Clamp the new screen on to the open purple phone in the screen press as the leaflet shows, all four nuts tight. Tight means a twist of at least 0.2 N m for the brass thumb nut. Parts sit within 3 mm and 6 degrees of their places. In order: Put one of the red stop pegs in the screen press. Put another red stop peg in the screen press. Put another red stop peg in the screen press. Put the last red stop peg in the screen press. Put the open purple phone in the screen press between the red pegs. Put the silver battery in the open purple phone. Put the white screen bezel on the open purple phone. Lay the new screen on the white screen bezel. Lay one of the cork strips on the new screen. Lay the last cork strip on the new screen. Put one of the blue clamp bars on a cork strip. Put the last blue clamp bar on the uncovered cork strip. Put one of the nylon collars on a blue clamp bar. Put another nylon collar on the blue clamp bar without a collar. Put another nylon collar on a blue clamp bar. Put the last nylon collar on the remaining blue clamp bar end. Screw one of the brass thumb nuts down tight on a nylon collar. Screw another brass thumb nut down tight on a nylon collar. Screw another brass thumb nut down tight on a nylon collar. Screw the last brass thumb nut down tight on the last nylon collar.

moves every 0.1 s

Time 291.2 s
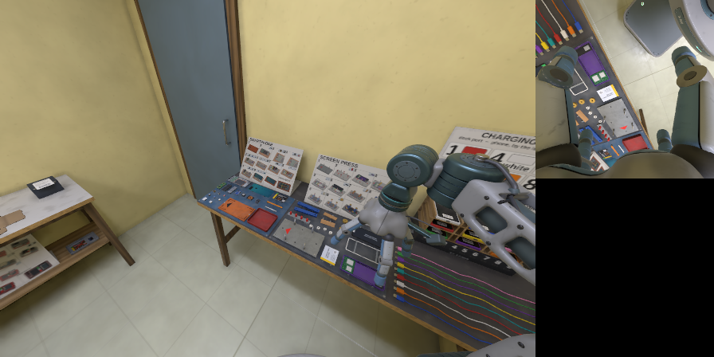C534 R572610329500600500402500520160t500407658i593500658m500593658r407500658e587554262 E512534

hold
B505500503
B518500511
B534501520
B544501526
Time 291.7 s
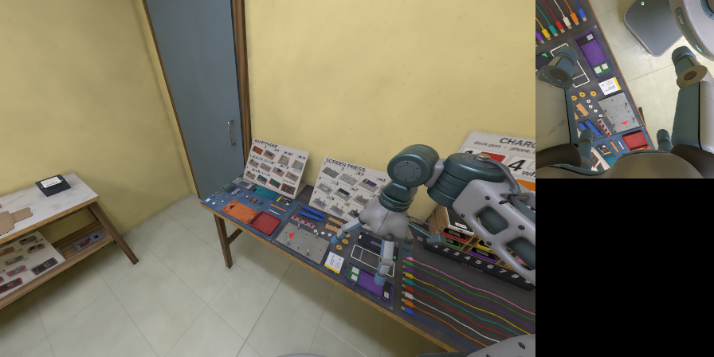C534 R572609329500600501402500520160t500407658i593500658m500593658r407500658e586554259 E512534

B545501526
B539501523
B526501516
hold
hold
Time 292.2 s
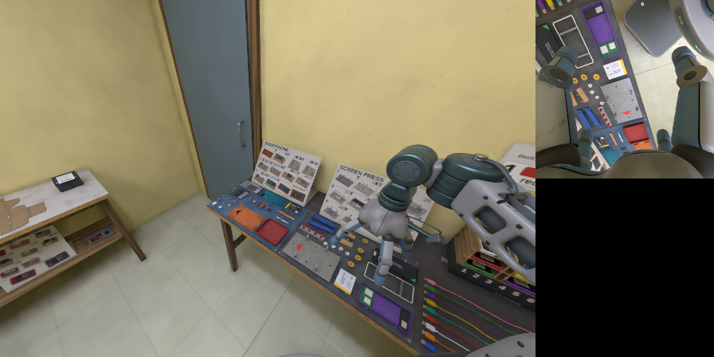C534 R572610329500600500402500520160t500407658i593500658m500593658r407500658e587554262 E512534

hold
hold
hold
hold
E496502
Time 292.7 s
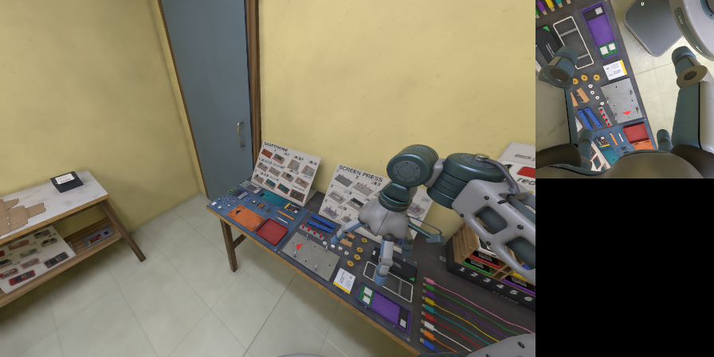C534 R572610329500600500402500520160t500407658i593500658m500593658r407500658e587554262 E512534

E476511
E445525
E413540
E392550
E389552
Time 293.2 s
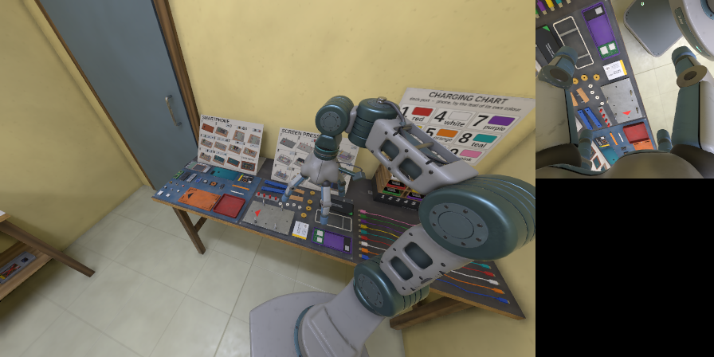C544 R529606350500600500402500482160t500407658i593500658m500593658r407500658e568550293 E490545

E405544
E437529
hold
hold
hold
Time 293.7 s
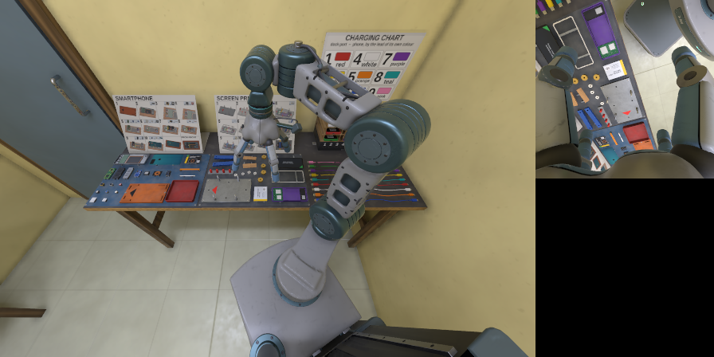C551 R496604355500600500410500455160t500407658i593500658m500593658r407500658e549548311 E474552

hold
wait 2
R494500506500499500500t500503500i497500500m500497500r503500500
R485501515500497500500t500512500i488500500m500488500r512500500
R472502528500494500500t500512500
R462504539500492500500t500511499i489500499m500489499r511500499
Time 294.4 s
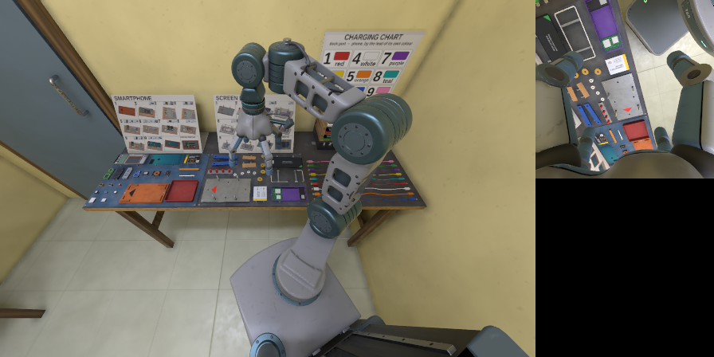C551 R491604359500600500412500452152t500415658i586500658m500586658r414500658e542548318 E473552

R456508545500490500500t500511499i490500499m500490499r510500499
R454513547501490500500t500512500i489500500m500489500r511500500
R456520546501491500500t500513500i488500500m500488500r512500500
R458528544501491500500t500513500i488500500m500488500r512500500
R461538540501492501500t500512500i488500500m500488500r512500500
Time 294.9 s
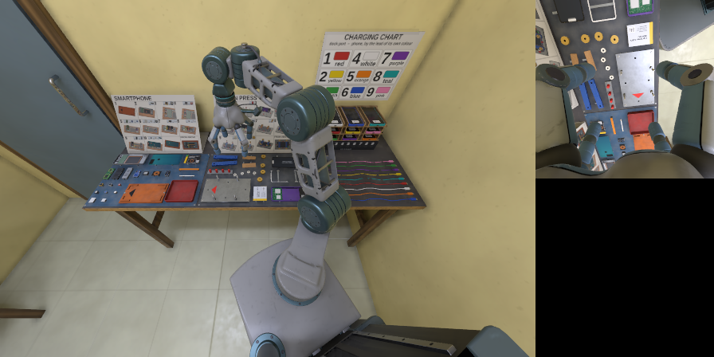C552 R466614384501600499423500437112t500436657i568500657m500568657r432500657e518557342 E473552

R466547535501493501500t500512500i488500500m500488500r512500500
R475555527502495501500t500512500i488500500m500488500r512500500
R481561521502496501500t500512500i488500500m500488500r512500500
R487562513501497501500t500512500i488500500m500488500r512500500
R492559508501498501500t500512500i488500500m500488500r512500500
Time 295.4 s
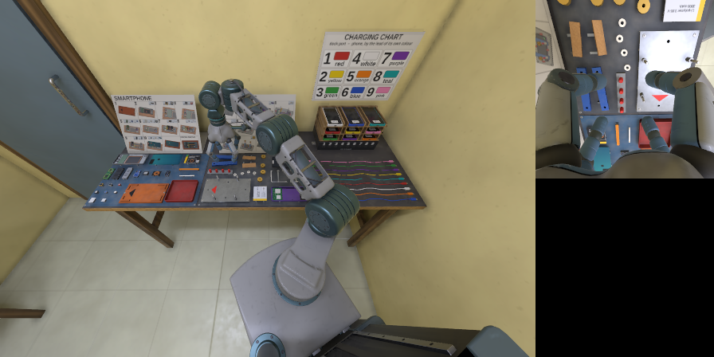C552 R453643398501600499429500429076t500455657i550500658m500550658r450500658e506587358 E473552

R496546504t500512500i488500500m500488500r512500500
R499530502t500512500i488500500m500488500r512500500
R500514500t500512500i488500500m500488500r512500500
Rt500512500i488500500m500488500r512500500
Rt500505500i487500500m500487500r513500500
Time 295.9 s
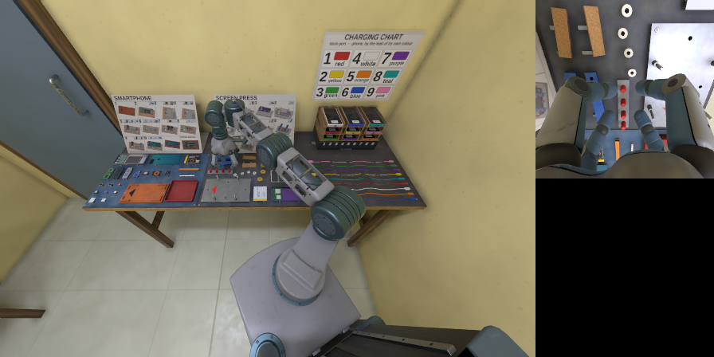C552 R452658399500600500430500429039t500474658i532500658m500532658r468500658e506602360 E473552

Rt500502500i492500500m500492500r508500500
Rt500509496i488500495m500488495r512500495
Rt500503500i496500500m500496500r504500500
Rt500508496i487500494m500487494r513500494
Rt500501500i497500499m500497499r503500499
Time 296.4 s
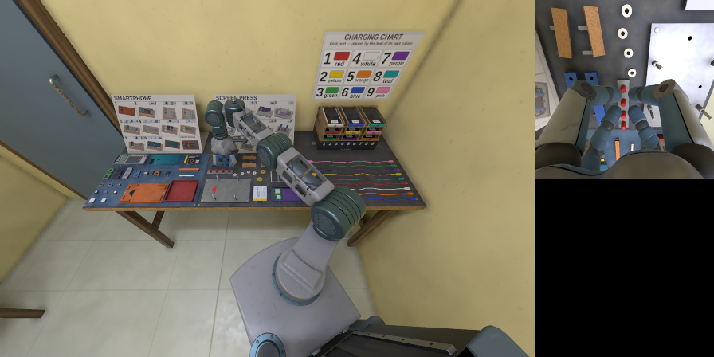C552 R452657399500600500430500429018t500481656i519500656m500519656r481500656e506602359 E473552

Rt500509496i486500493m500486493r514500493
Rt500498501i501500501m500501501r499500501
Rt500494503i508500504m500508504r492500504
Ri510500505
hold
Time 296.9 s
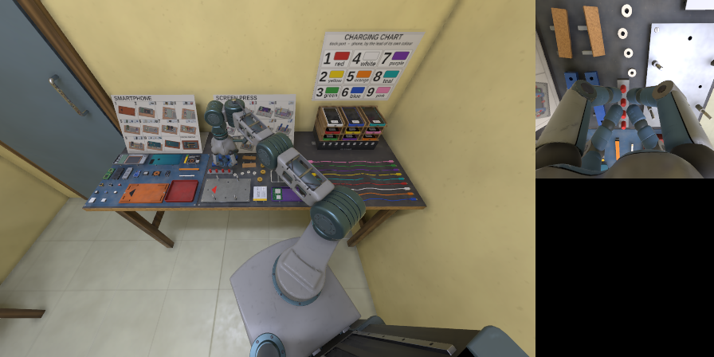C552 R452657399500600500430500429020t500480657i519500656m500519656r481500656e506602359 E473552

R500501500t500496501i505500502m500505502r495500502
R498506501
R497512501
R496521501i501500500m500501500r499500500
R497528501
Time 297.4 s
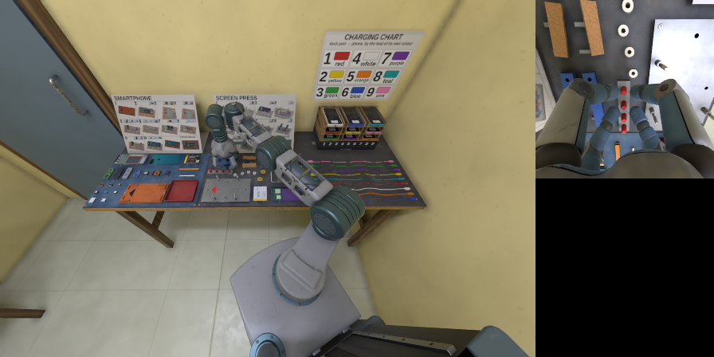C552 R451661399500600500430500429028t500476658i523500658m500523658r477500658e505606360 E473552

R498525501
R499517500
R500508500
hold
hold
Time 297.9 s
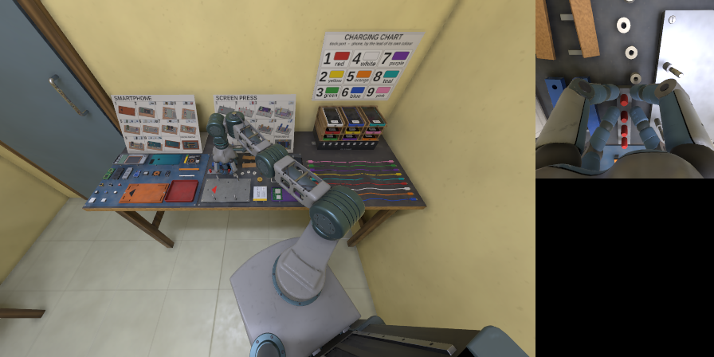C552 R450670399500600500430500429028t500476658i524500658m500524658r476500658e504614360 E473552

hold
Rt500506500i495500500m500495500r505500500
hold
Rt500506500i495500500m500495500r505500500
Rt500506500i494500500m500495500r505500500
Rt500506500i494500500m500495500r505500500
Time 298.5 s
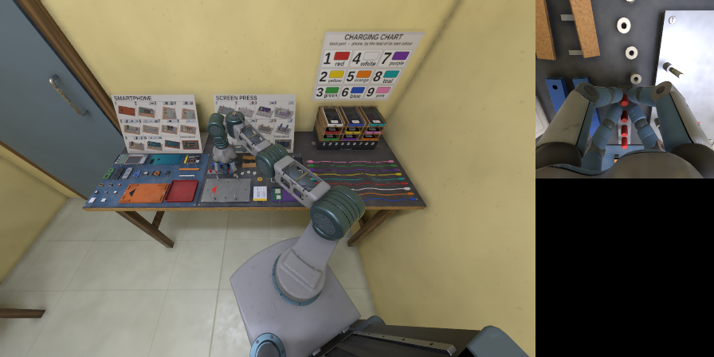C552 R450670399500600500430500429016t500483658i518500658m500518658r482500658e505614360 E473552

Rt500506500i494500500m500495500r505500500
Rt500506500i494500500m500494500r505500500
Rt500501499i499500499m500499499r506500499
Rt500504497i495500497m500495497r504500497
Rt500507496i490500495m500490495r508500495
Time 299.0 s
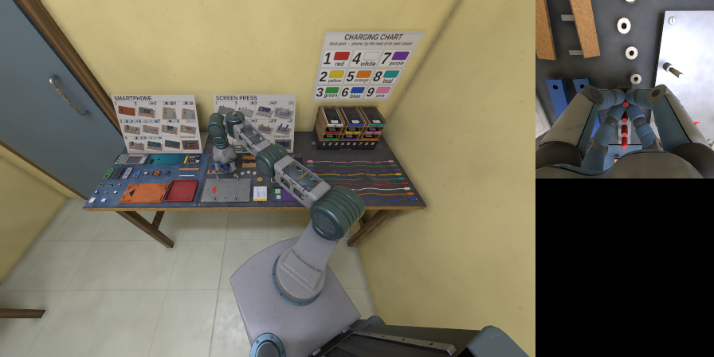C552 R450670399500600500430500429009t500487658i514500658m500515658r486500658e505614360 E473552

R500499499i490500495m500490495r508500495
R500490499t500507497
R500482494
R501483473
R502491454
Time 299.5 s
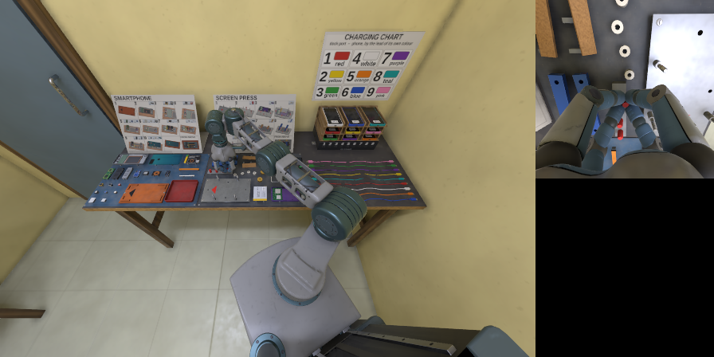C552 R451665394500600501430500429007t500488658i513500658m500514658r487500657e506609357 E473552

R501501459
R500509476t500508496i489500494m500489494r510500495
R500509490i488500493m500487493r511500494
Rt500509495i487500493r512500494
hold
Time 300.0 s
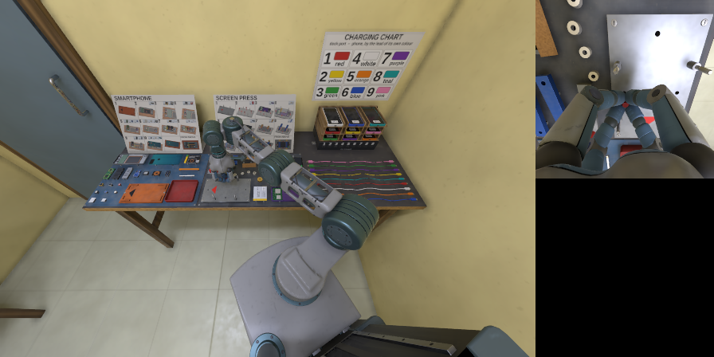C551 R451667382500600501430500429007t500488658i513500657m500514657r487500657e508611350 E473552

hold
hold
hold
R501501500
R501502500
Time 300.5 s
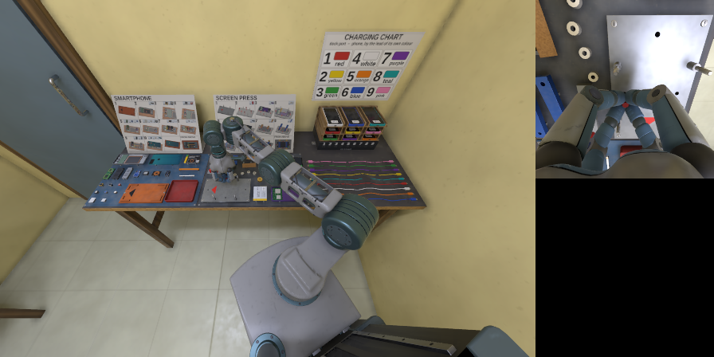C552 R451667382500600500430500429006t500489657i513500657m500514657r487500657e508611350 E473552

R501503500
R500503500
R500504500
R500504500
R500504500
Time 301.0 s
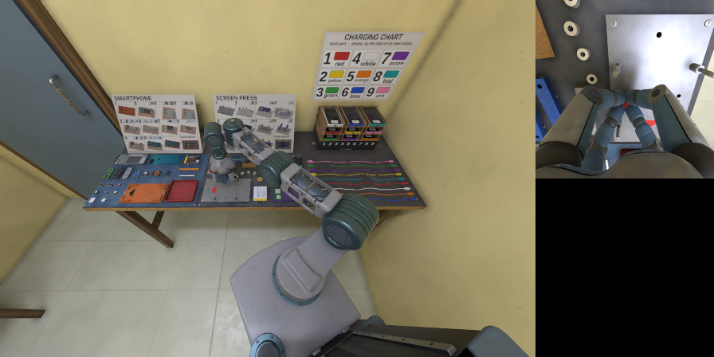C552 R451669382500600500430500429006t500489657i513500657m500514657r487500657e508613350 E473552

R500504500
R500504500
hold
hold
hold
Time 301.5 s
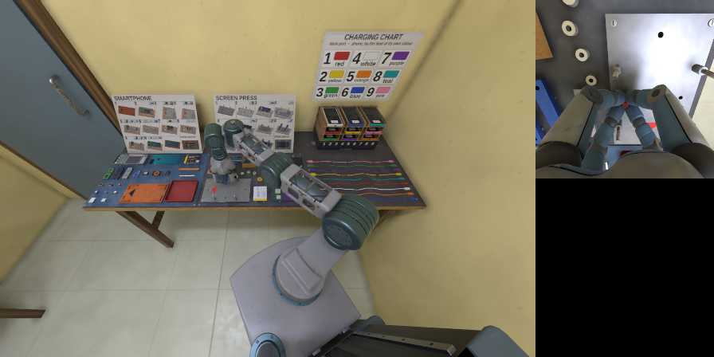C552 R451670382500600500430500429007t500488657i513500657m500514657r487500657e508614350 E473552

Rt500504498i494500497m500493497r506500497
Rt500501500i501500500m500501500r500500501
Rt500498500i502500500m500502500r498500500
Rt500496500i504500500m500504500r496500500
Rt500491499i508500499m500508499r492500499
Rt500491500i507500500r492500500
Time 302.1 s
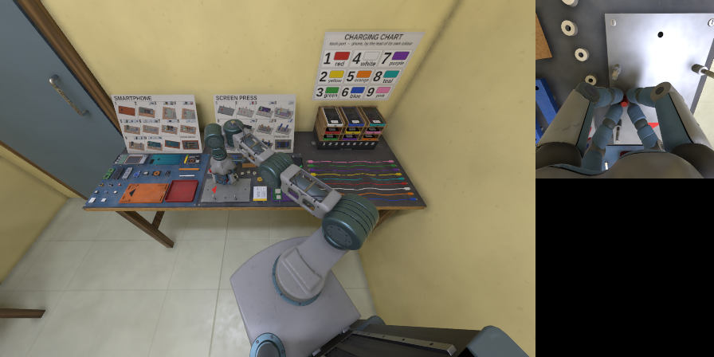C552 R451670382500600500430500429020t500481657i519500657m500520657r481500657e508614350 E473552

Rt500495500i504500500m500503500r496500500
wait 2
R500499500
R500495500
R500489501
R496480507
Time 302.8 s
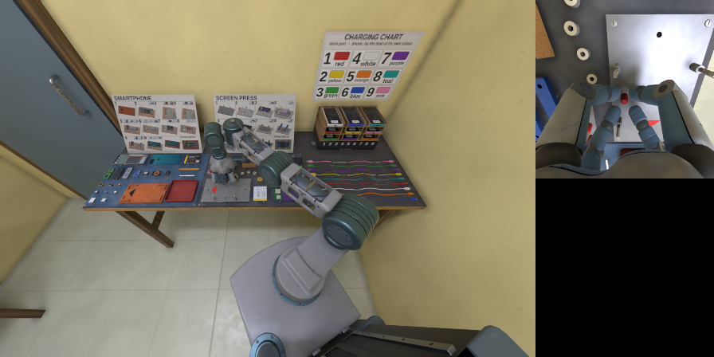C552 R451668382500600500430500429024t500478658i521500657m500522658r478500657e508612350 E473552

R491470518
R485473529
R480488538
R481503534
R489512521
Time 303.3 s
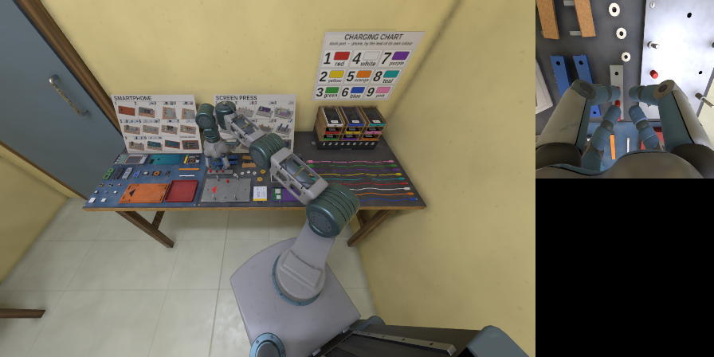C552 R444659396500600499430500429024t500478658i521500657m500522658r478500657e499603360 E473552

R497511508
R500506502
hold
hold
hold
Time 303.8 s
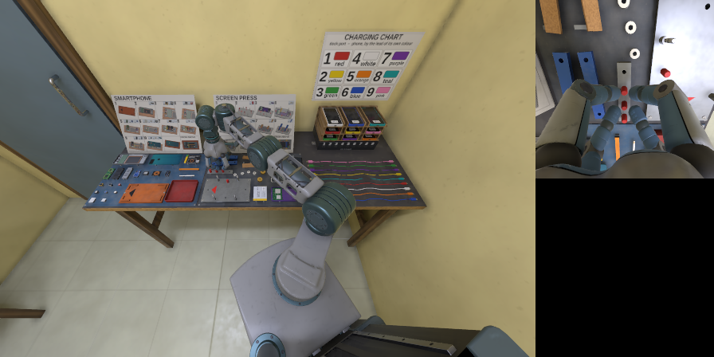C552 R443662399500600500430500429024t500478658i521500657m500522658r478500657e498606362 E473552

R500504500
R500508500
R500514500
R500517500
R500515500
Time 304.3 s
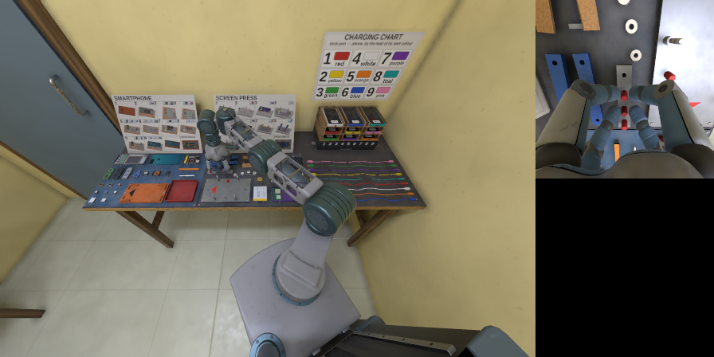C552 R443667399500600500430500429024t500478658i521500657m500522658r478500657e498612362 E473552

R500511500
hold
hold
hold
Rt500505500i495500500m500495500r505500500
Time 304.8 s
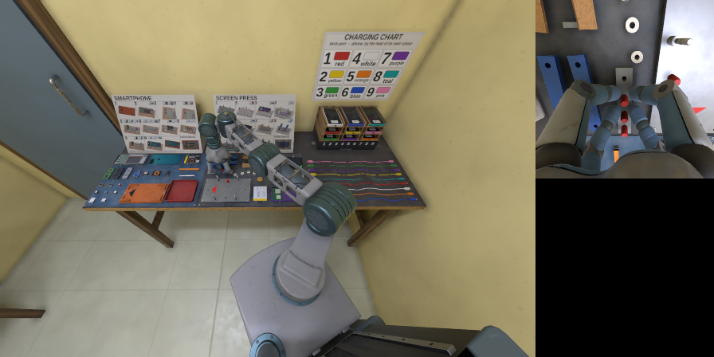C552 R443670399500600500430500429024t500478658i521500657m500522658r478500657e498615362 E473552

hold
Rt500505500i495500500m500495500r505500500
Rt500505500i495500500m500495500r505500500
Rt500505500i495500500m500495500r505500500
Rt500505500i495500500m500495500r505500500
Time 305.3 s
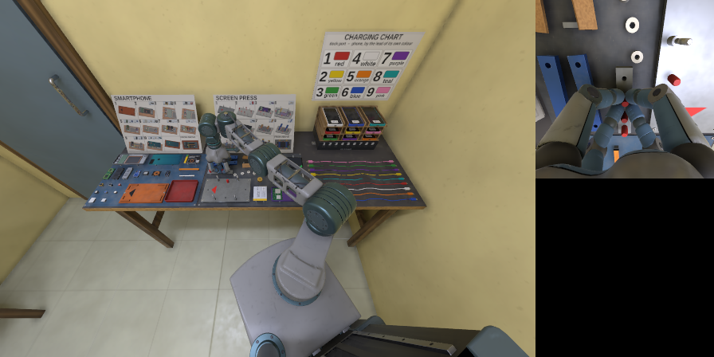C552 R443670399500600500430500429009t500486658i514500658m500515658r485500658e498615362 E473552

Rt500501499i499500499m500498499r501500499
Rt500504498i494500497m500494497r506500497
Rt500507496i490500494m500489494r510500494
Rt500508495i487500493m500487493r512500493
R500499500
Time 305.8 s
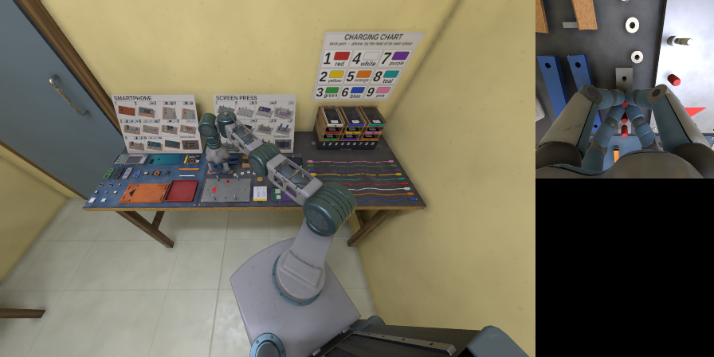C552 R443670399500600500430500429007t500487657i513500657m500513657r487500657e498615362 E473552

R499491499i489500494r511500494
R498480497t500507497
R494466487
R488458474
R480467458
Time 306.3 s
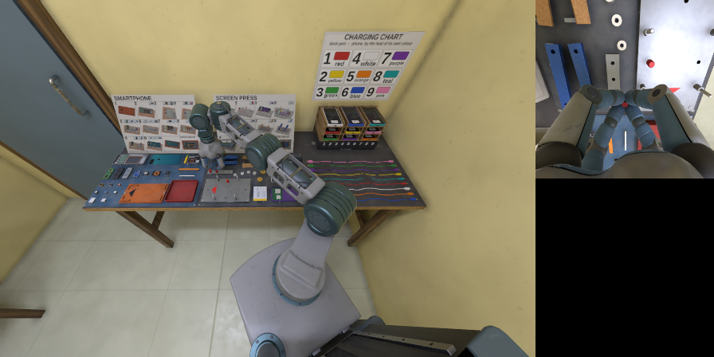C552 R439656391499600501430500429007t500487657i513500657m500513657r487500657e497602359 E473552

R474486447e490484470
R475512449
R481530459
R489534477
R496526491
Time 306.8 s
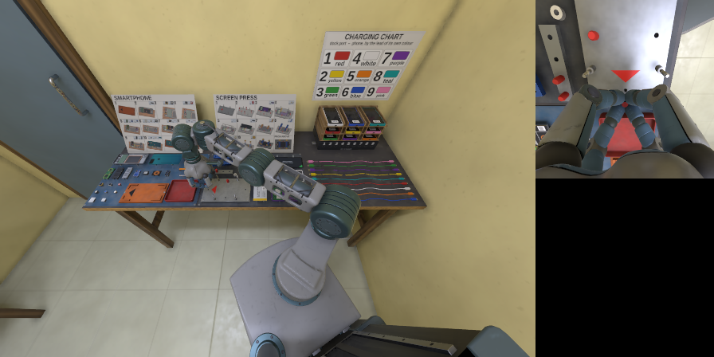C551 R429664371500600501430501429007t500487657i513500657m500513657r487500657e492607347 E473552

R499513498
R500504500
hold
hold
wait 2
R500500501
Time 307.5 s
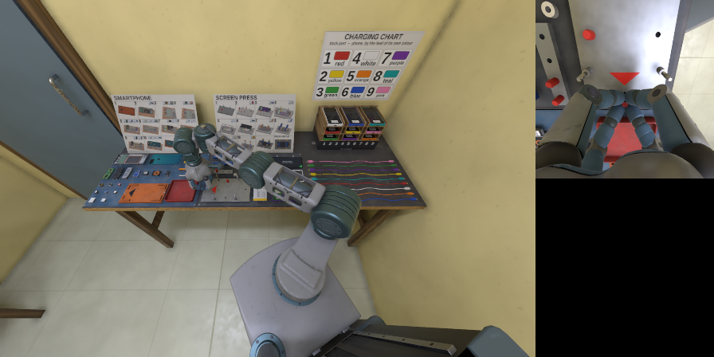C552 R429666371500600500430500429007t500487657i513500657m500513657r487500657e492611347 E473552

hold
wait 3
R501501499
R501503499
R500504500
R500504500
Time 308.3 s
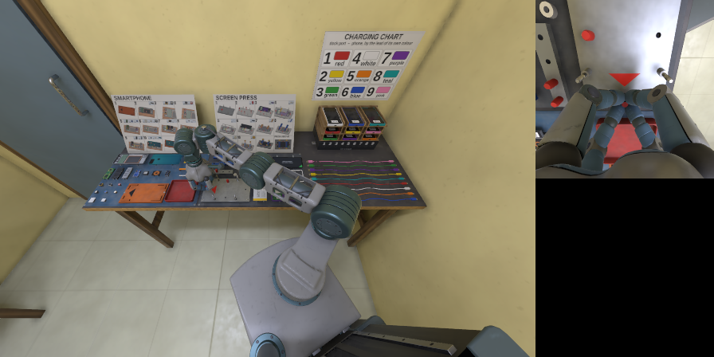C552 R429668371500600500430500429007t500487657i513500657m500513657r487500657e492612347 E473552

R500504500
R500504500
R500504500
R500503500
R500502500
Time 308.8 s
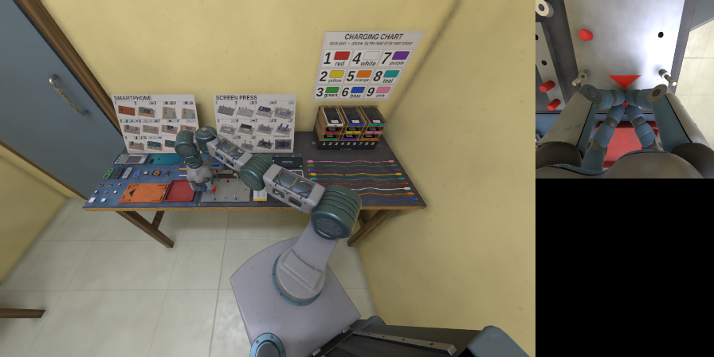C552 R429670371500600500430500429007t500487657i513500657m500513657r487500657e492614347 E473552

hold
hold
hold
Rt500504498i494500497m500494496r505500497
Rt500501500i500500499m500499500r501500500
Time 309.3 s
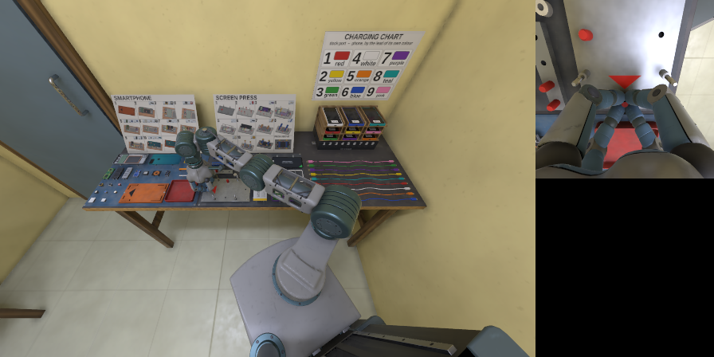C552 R429670371500600500430500429007t500487657i513500657m500514657r486500657e492614347 E473552

Rt500498500i502500500m500502500r498500500
Rt500496500i504500500m500504500r496500500
Rt500492500i507500500m500507500r493500500
Rt500493500r493500500
Rm500504500r496500500
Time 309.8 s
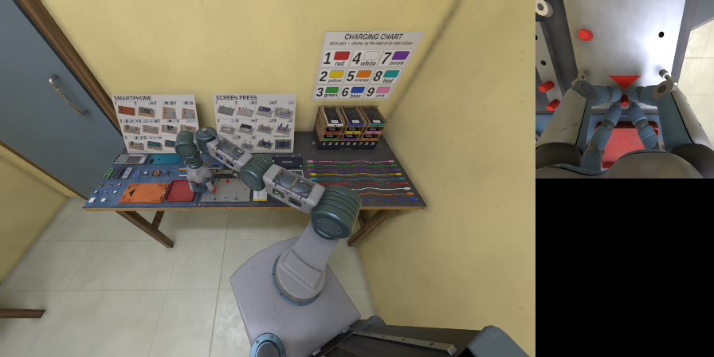C552 R429670371500600500430500429022t500479657i520500657m500521658r479500657e492614347 E473552

Rt500499500
R500499500
hold
R500495501
R500488503
R499480515
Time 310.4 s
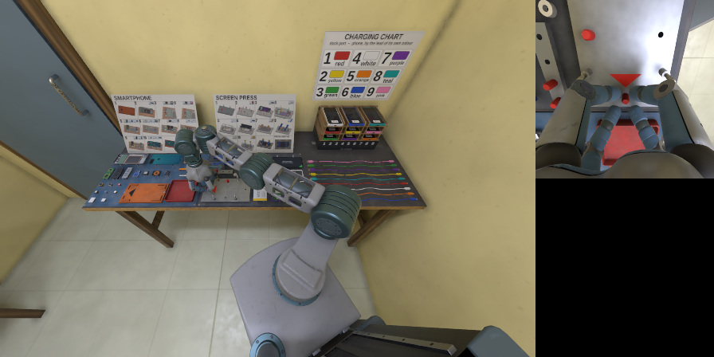C552 R429667372500600500430500429024t500479657i521500657m500521657r479500657e492611347 E473552

R497476534
R495480550
R494490557
R495500549
R497507533
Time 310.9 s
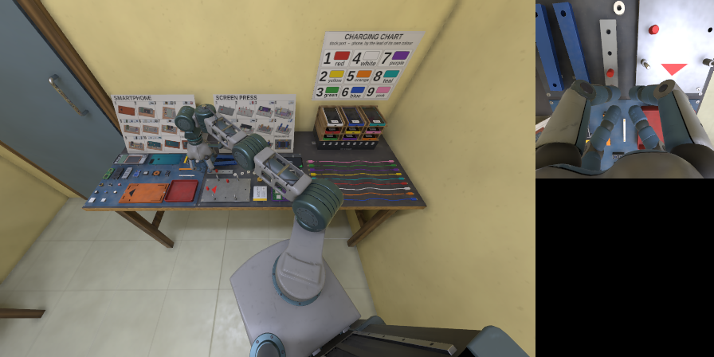C552 R427660393500600499430500429024t500479657i521500657m500521657r479500657e486603360 E473552

R499508516
R500504506
hold
hold
hold
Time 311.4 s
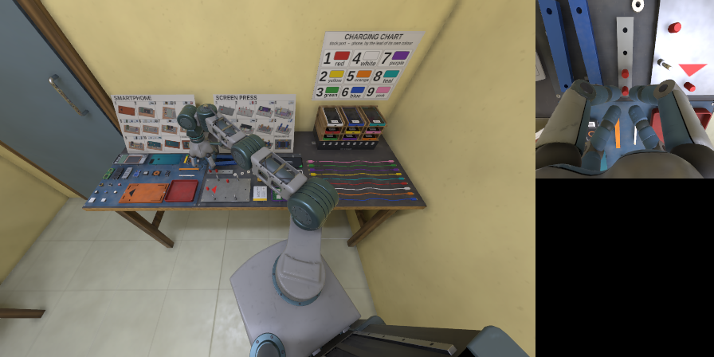C552 R427662399500600500430500429024t500479657i521500657m500521657r479500657e485606363 E473552

R500503500
R499508499
R499514499
R500517500
R501515500
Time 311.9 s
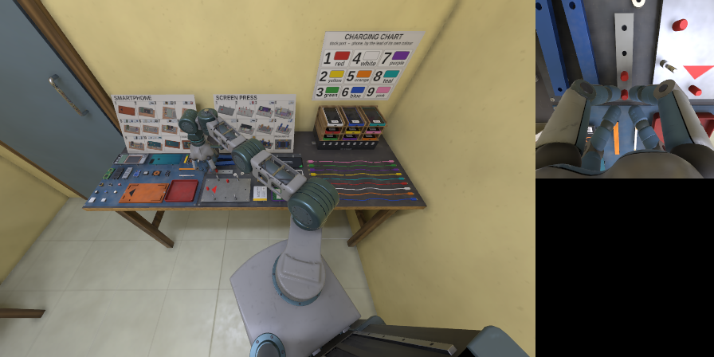C552 R426667399500600500430500429024t500479657i521500657m500521657r479500657e484611363 E473552

R500511500
hold
hold
hold
Rt500505500i496500500m500495500r504500500
hold
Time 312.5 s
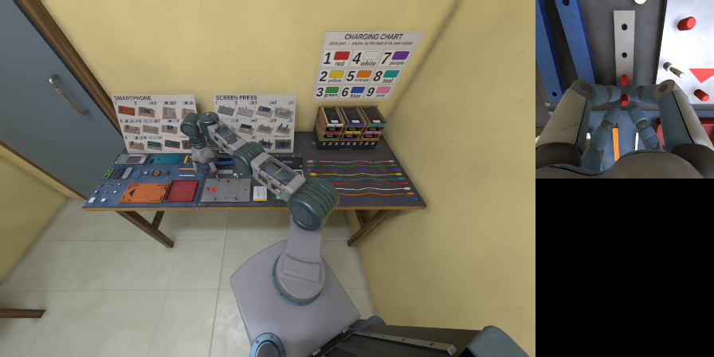C552 R426670399500600500430500429022t500480657i521500657m500521658r479500657e484614363 E473552

Rt500505500i496500500m500495500r504500500
Rt500505500i496500500m500495500r504500500
Rt500505500i496500500m500495500r504500500
Rt500505500i496500500m500495500r504500500
Rt500500499i495500500m500500499r504500500
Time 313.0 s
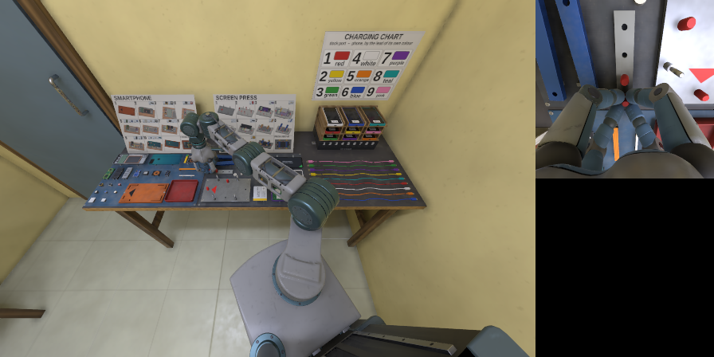C552 R426670399500600500430500429009t500487658i515500658m500515658r485500657e484614363 E473552

Rt500500499i501500500m500500499r504500500
R500501500t500503499i498500499m500496498r501500499
Rt500507498i493500496m500490496r505500497
Rt500508497i490500495m500488495r507500495
Rr508500496
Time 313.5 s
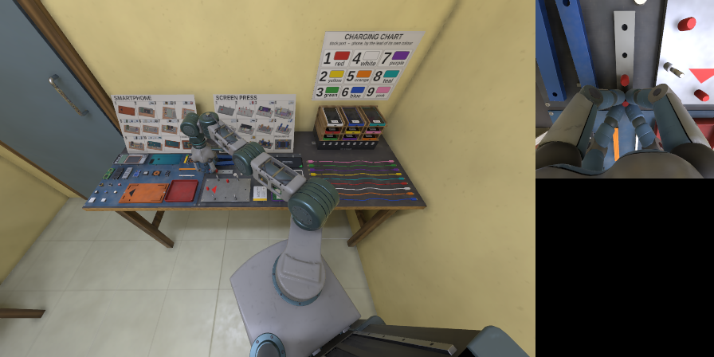C552 R426670399500600500430500429007t500487658i514500657m500514658r487500657e484614363 E473552

R500499500
R501491499m500490496
R502481497
R509468486
R516461474
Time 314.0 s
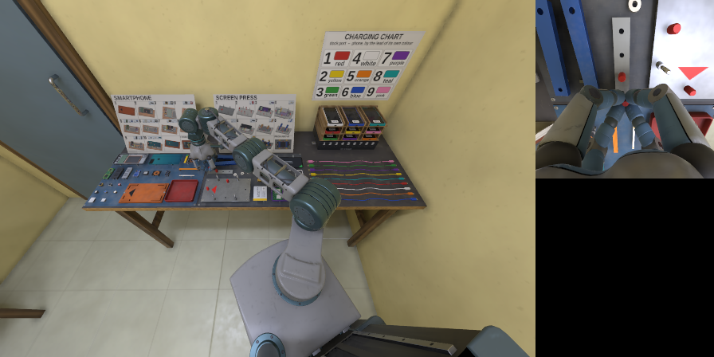C552 R428663397500600501430500429007t500487658i514500657m500514658r487500657e487607361 E473552

R526466460
R532479450t500508496i489500495m500488494r509500496
R535493444t500509496i488500494m500487493r510500495
R535504444t500509495m500486492
R531520450r510500494
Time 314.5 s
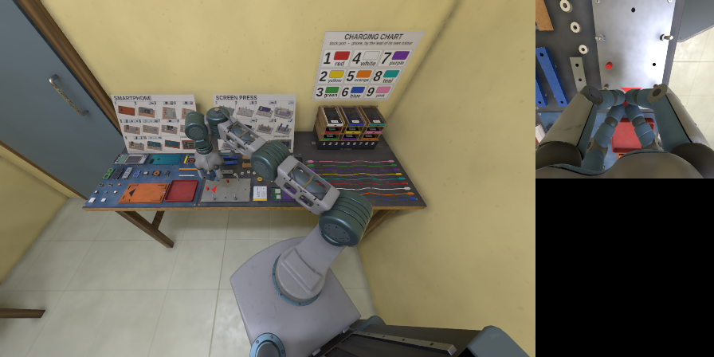C551 R444653372499600502430501429006t500488658i514500657m500513658r488500657e504599344 E473552

R525532460
R515532476e512526478
R506525490
R502515497
hold
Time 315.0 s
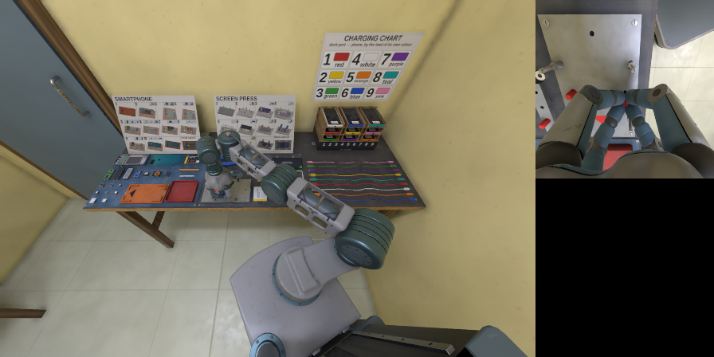C552 R451668360500600501430500429006t500488657i514500657m500513658r488500656e511612333 E473552

hold
hold
hold
R499501501
R498502501
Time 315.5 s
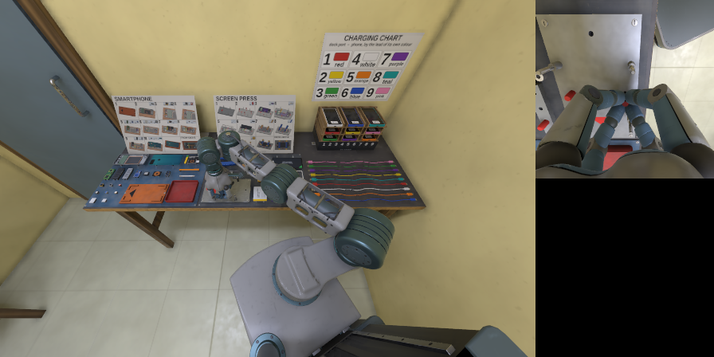C551 R451668360500600500430500429006t500488657i514500657m500513658r488500656e510612334 E473552

R499503501
R500503500
R500504500
R500504500
R500500500
